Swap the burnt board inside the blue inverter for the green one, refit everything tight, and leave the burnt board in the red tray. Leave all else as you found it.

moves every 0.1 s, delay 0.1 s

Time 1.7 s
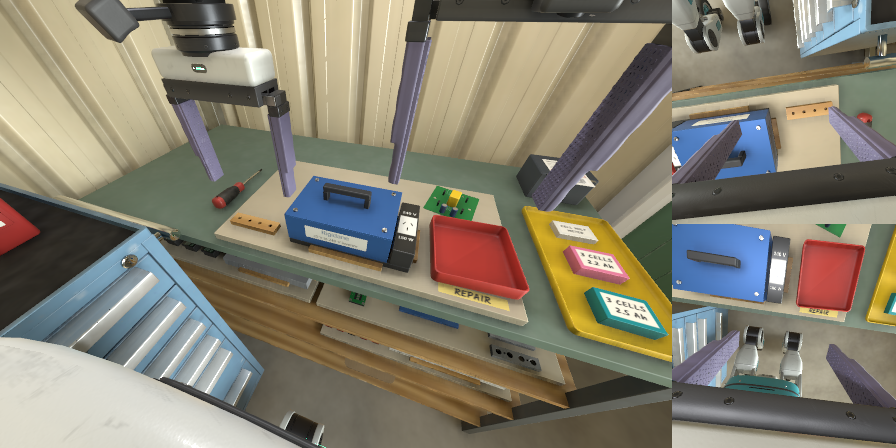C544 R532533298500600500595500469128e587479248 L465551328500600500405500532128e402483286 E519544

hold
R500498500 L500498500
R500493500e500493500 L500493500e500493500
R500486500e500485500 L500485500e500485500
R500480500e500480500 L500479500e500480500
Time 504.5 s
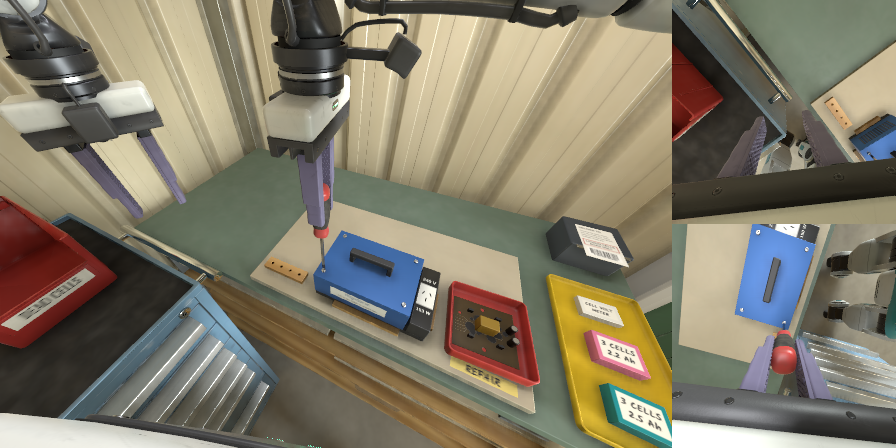C545 R494559315500600500492500400028e562496284 L424562323500600500582500557054e375519273 E508545

R500500501500443500500
R500500502500443500500
R500500501500443499500
R499500500500443499500
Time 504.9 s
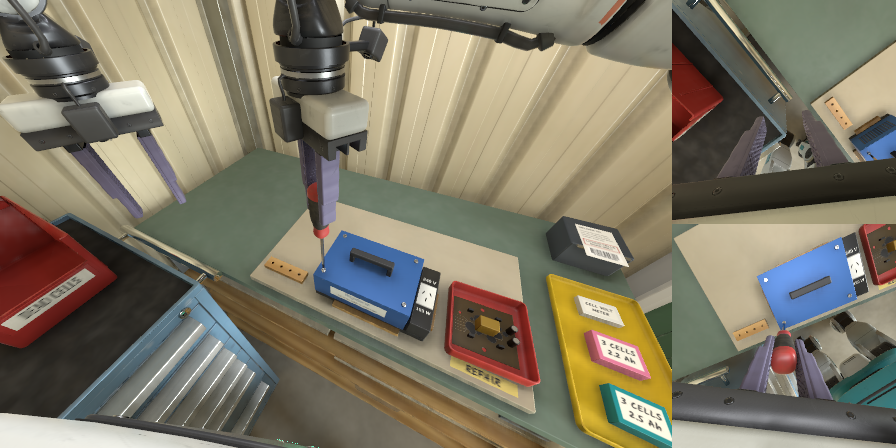C545 R494559316500600500564501423028e563501286 L424562323500600500582500557054e375519273 E508545

R498501500499446500500e498508504
R499505500499467500500
R500509500500493500500
R501507500501523500500
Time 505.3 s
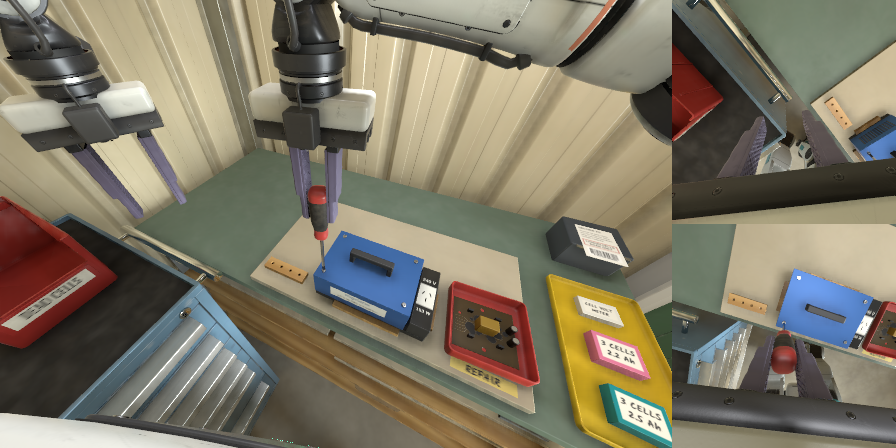C545 R493561316500600500596500474028e562505288 L424562323500600500582500557054e375519273 E508545

R501504499500546500500
R501504500500557500500
R501504499500559499500
R501504499500559499500e499488494
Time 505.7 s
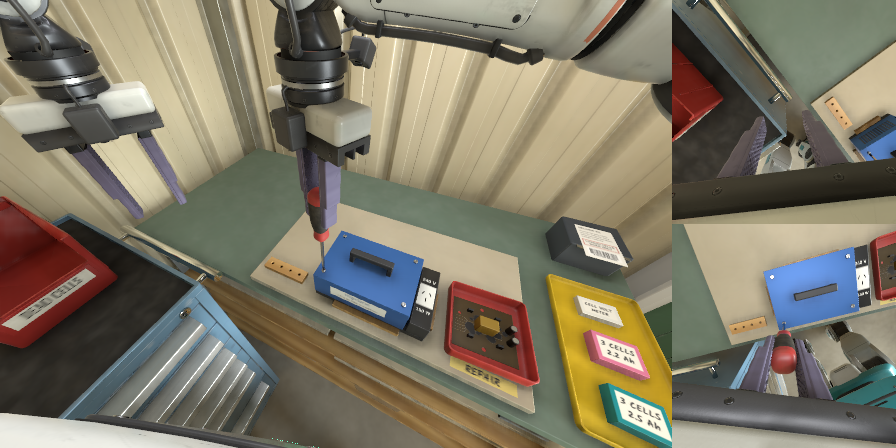C545 R493561316500600500558500419028e563503287 L424562323500600500582500557054e374519273 E508545

R501504499500559500500e499486493
R500504499500559500500e498487493
R500504499500559499500e496488493
R499504499500559499500e495488492
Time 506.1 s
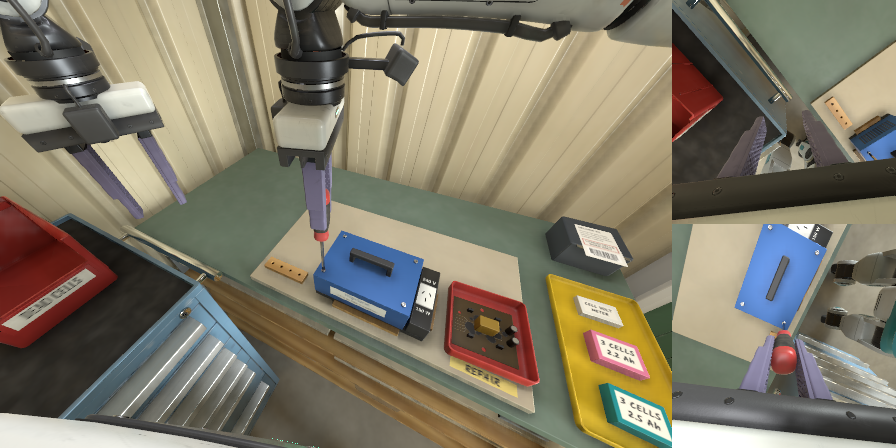C545 R493561315500600500473500404028e562497284 L424562323500600500582500557054e374519273 E508545

R500504499500559500500e495488492
R500504499500559500500e495487491
R499504499499559500500e494487491
R499504499499559499500e492487491
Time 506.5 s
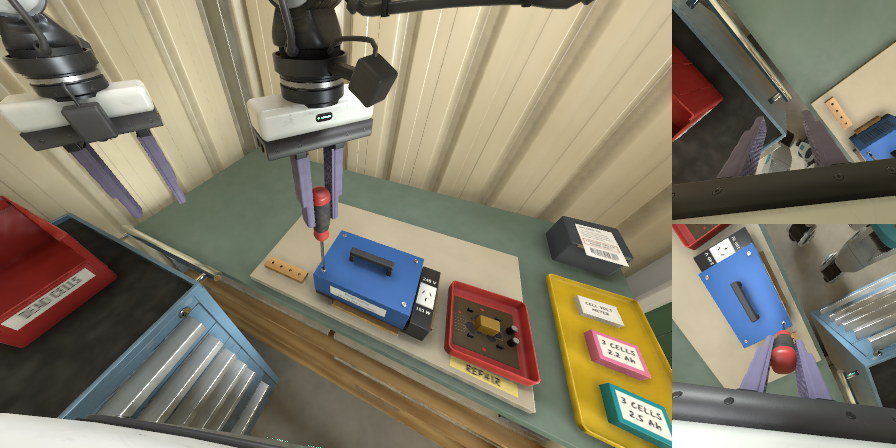C545 R493561315500600500408500460028e560491281 L424562323500600500582500557054e375519273 E508545

R499504499500559499500e491487490
R499504499500559500500e490487489
R499504500499559500500e489487489
R499504500499559500500
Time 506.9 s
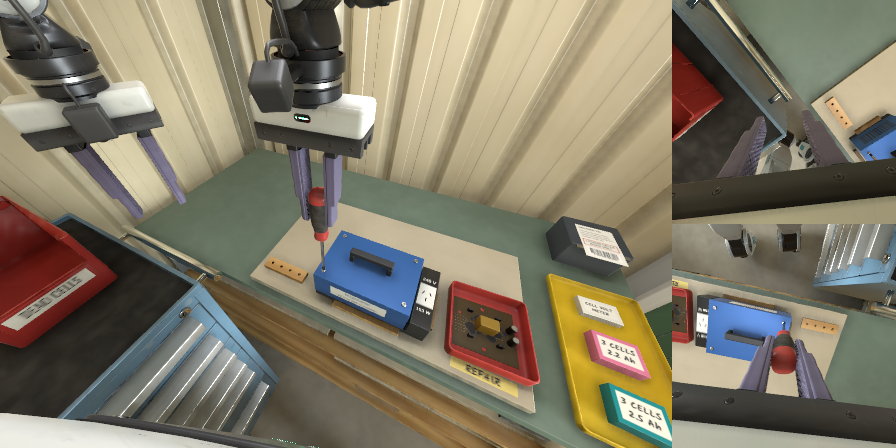C545 R493561315500600500417500556028e556484275 L424562323500600500582500557054e374519273 E508545

R499504500500559499500
R499504500500559499500
R499504500499559500500
R500504500499559500500
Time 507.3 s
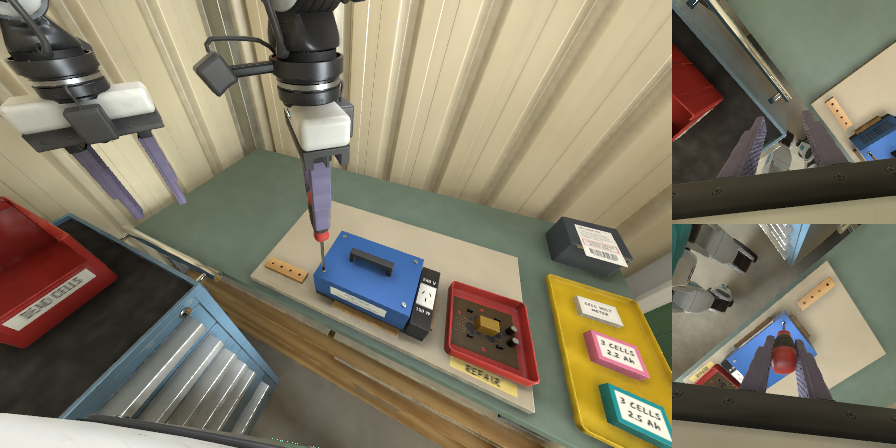C545 R493561315500600500480500598028e552480271 L424562323500600500582500557054e375519273 E508545

R499504500500555500500
R499504499500535500500
hold
hold
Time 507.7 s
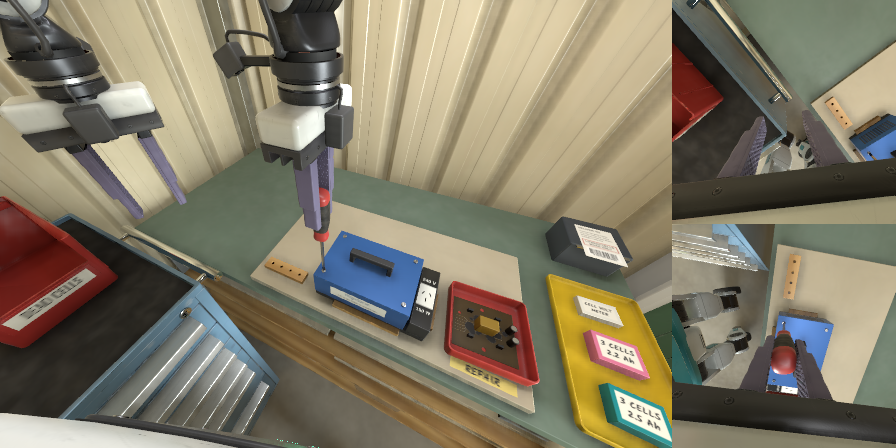C545 R493561316500600501542499591028e546476266 L424562323500600500582500557054e375519273 E508545

R500504500499501500500
hold
hold
R500499500499496500500
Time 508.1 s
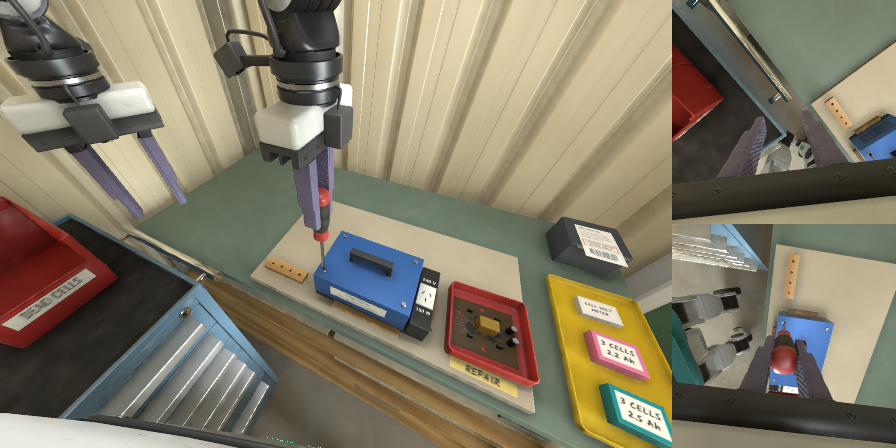C545 R493561316500600500543500590028e546476266 L424562323500600500582500557054e375519273 E508545

R500494500499489500500
R500494499500471500500
R500497498500453501500
R500499499500445500500e513509511
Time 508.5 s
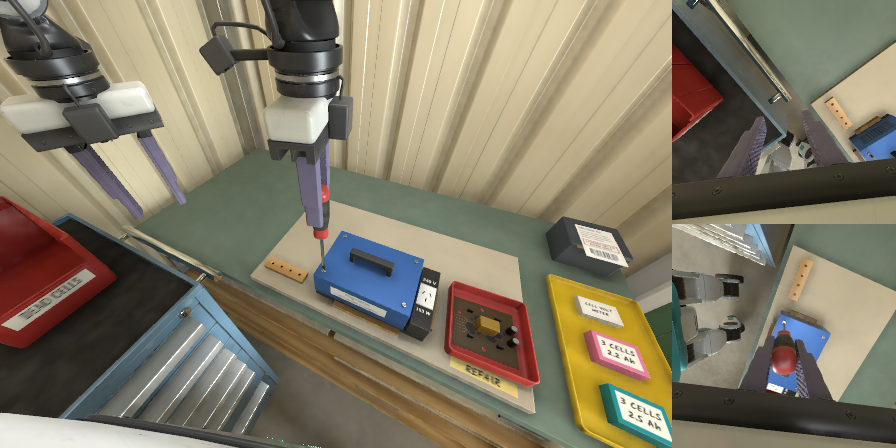C545 R493560315500600500511500599028e548477267 L424562323500600500582500557054e375519273 E508545

R500500500500443500500
R500500499500443500500
R501500499500443500500
R501500500500443500500
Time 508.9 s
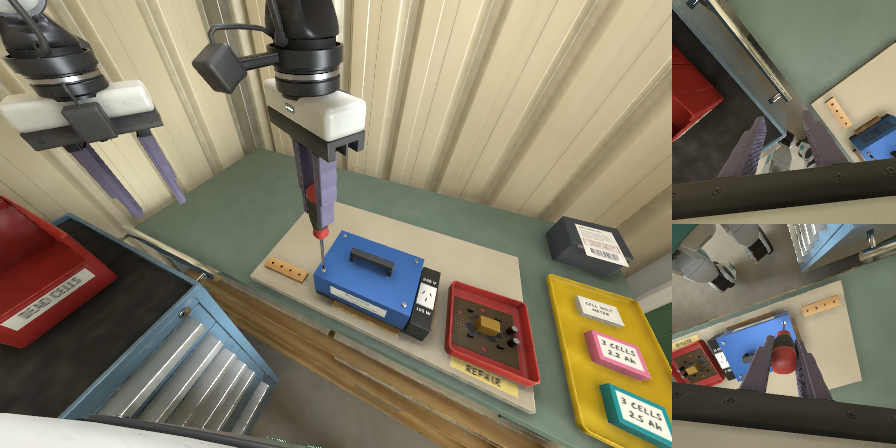C545 R493559315500600500431500573028e554482272 L424562323500600500582500557054e375519273 E508545

R501500500500443500500e509511510
R501500500500443500500
R501500500500443500500
R501500501499443500500
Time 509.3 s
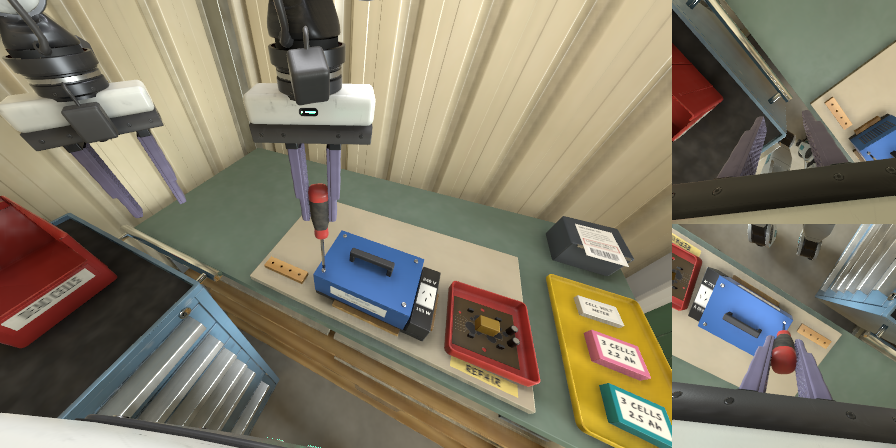C545 R493559315500600501400500493028e558487277 L424562323500600500582500557054e375519273 E508545

R501500501499443500500
R500500500500443500500e505511507
R500500500500443500500
R500499501500443500500
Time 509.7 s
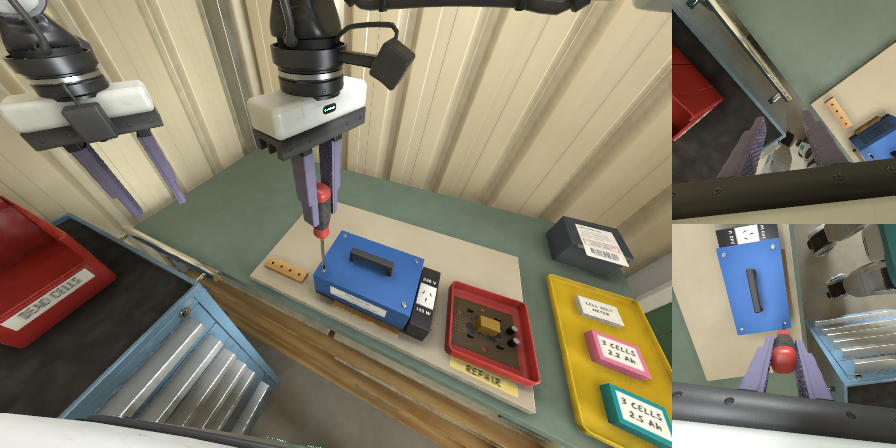C545 R493559315500600500441500419028e561493282 L424562323500600500582500557054e375519273 E508545

R501500501500443500500
R501500501500443500500
R500500501499443500500e501511506
R499500501499443500500
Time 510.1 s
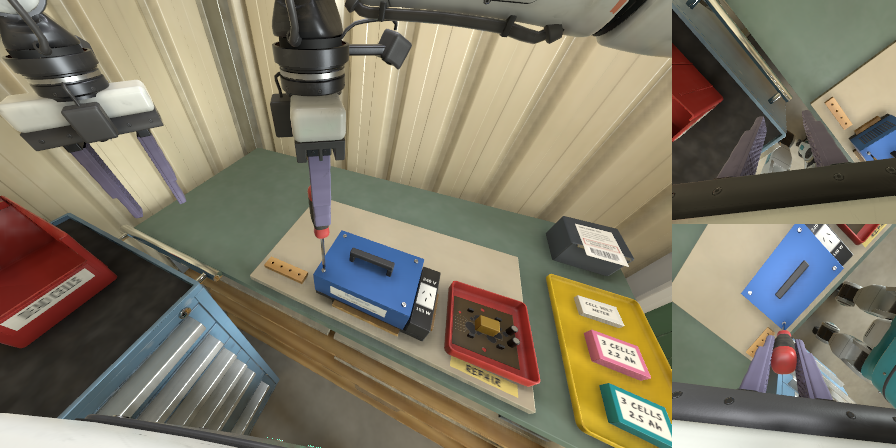C545 R494559316500600500535500406028e562500286 L424562323500600500582500557054e375519273 E508545

R499500500500442500500
R499500500500442500500
R500501500500447500500
R499505500500468500500
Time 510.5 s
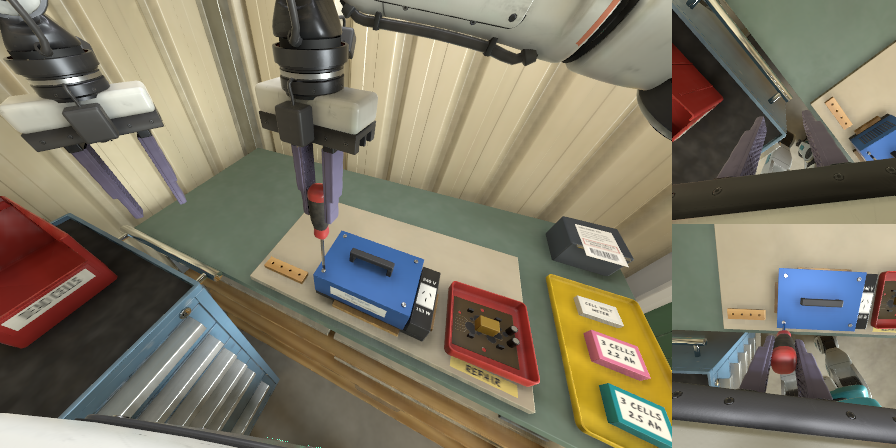C545 R493559316500600500590500457028e562504288 L424562323500600500582500557054e375519273 E508545

R500509500500493499500
R500507500500523499500e501495497
R501505500500547500500
R501504500500557500500
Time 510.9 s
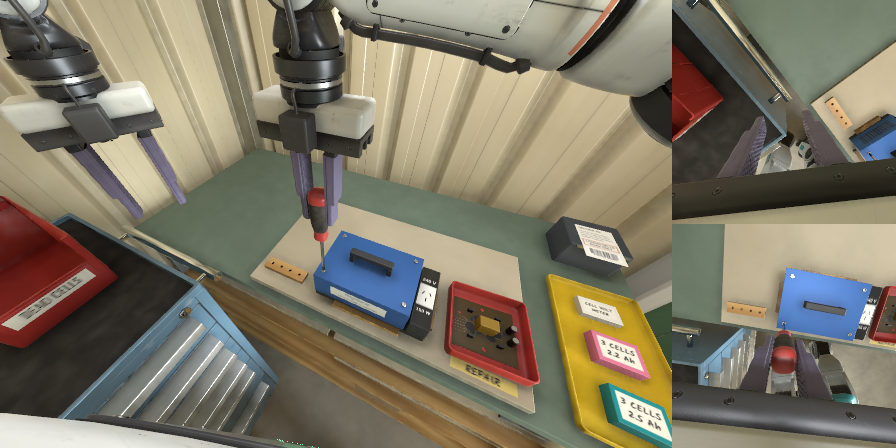C545 R493561316500600500587500451028e562505288 L424562323500600500582500557054e375519273 E508545

R501504499500558500500
R501504499500559499500
R501504499500559500500e499488494
R500504499500559500500e498486493
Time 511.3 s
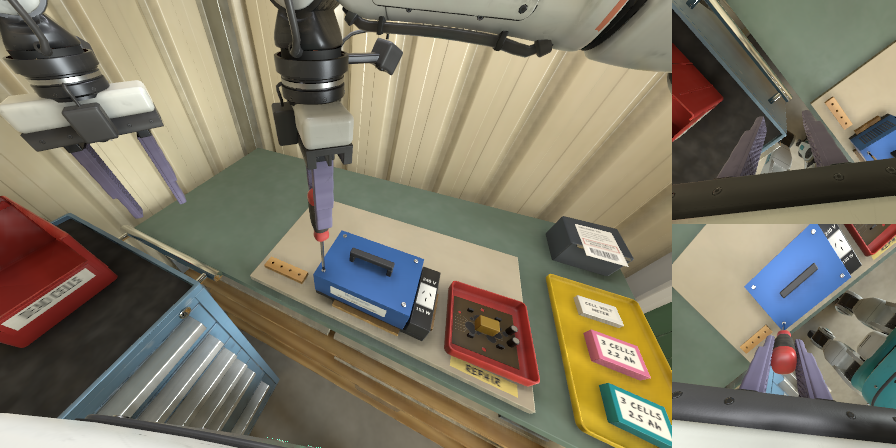C545 R493561315500600500517500402028e563501286 L424562323500600500582500557054e375519273 E508545

R500504499500559499500e497487493
R500504499500559499500e496488493
R500504499500559500500e496487492
R500504499500559500500
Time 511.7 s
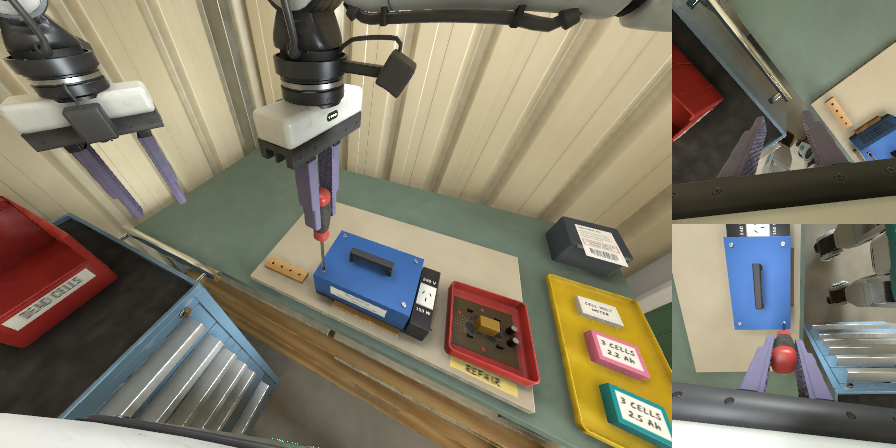C545 R494561315500600500434500425028e562495283 L424562323500600500582500557054e375519273 E508545

R499504499499559499500
R499504500499559499500
R499504499500559499500
R499504499500559500500e490485488
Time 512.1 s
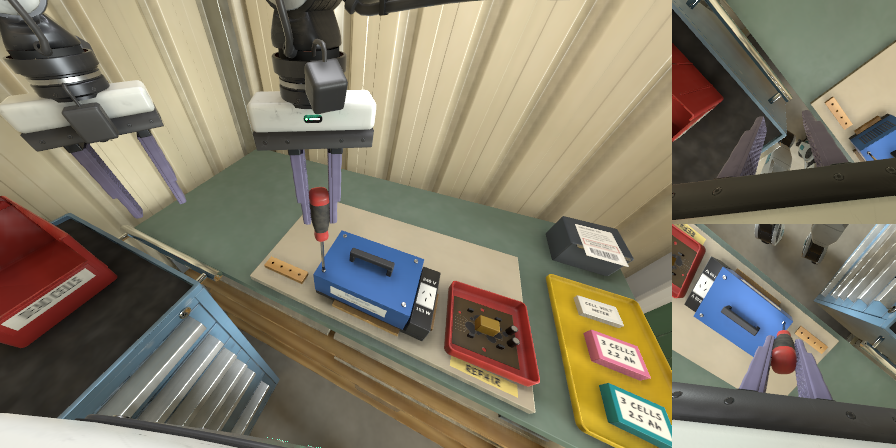C545 R493561315500600500400500504028e559489279 L424562323500600500582500557054e375519273 E508545

R499504500500559500500
R499504500499559499500
R499504500499559499500
R499504500500559500500
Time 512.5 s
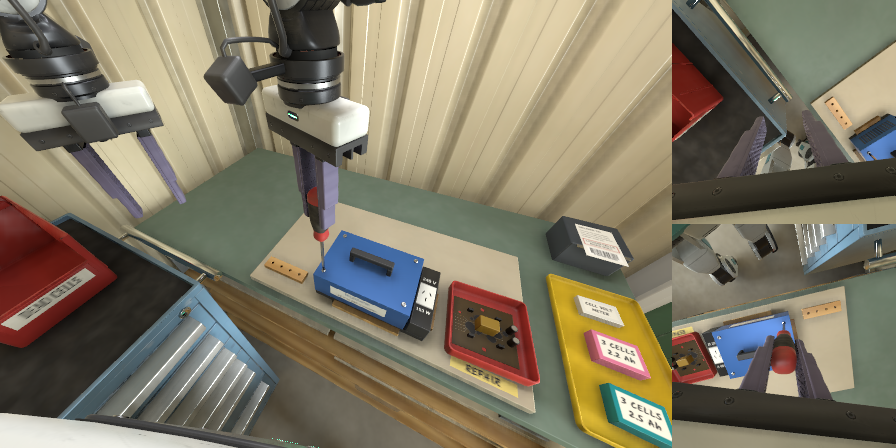C545 R493561315500600500440500580028e555483274 L424562323500600500582500557054e375519273 E508545

R500504500500559500500
R500504500500559500500
R499503500499554500500
R499499500499531499500
